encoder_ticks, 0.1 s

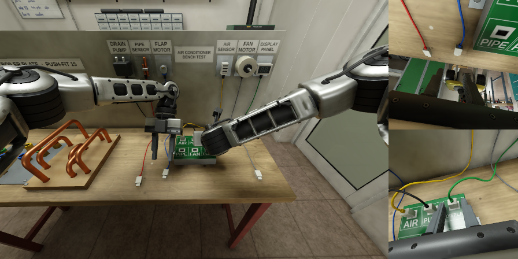R joints 106 20 -125 113 38 -69 115, 518 -69 936, 77 -2 -64, -2 -100 0, 32. L joints 99 13 -112 68 -47 105 -137, 402 88 964, -64 9 -77, -14 -99 0, 41. Torso joints 400. Base. Head -2 38. Camera 126 -3 1286, 79 -3 -62, -4 -100 0
3254,2276,631,3336,2483,1260,3361,32,3176,2200,770,2820,1512,3244,486,41,400,0,0,2048,2025,2481

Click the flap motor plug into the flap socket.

3273,2285,645,3367,2511,1244,3355,32,3163,2200,769,2819,1503,3234,475,41,400,0,0,2048,2025,2481
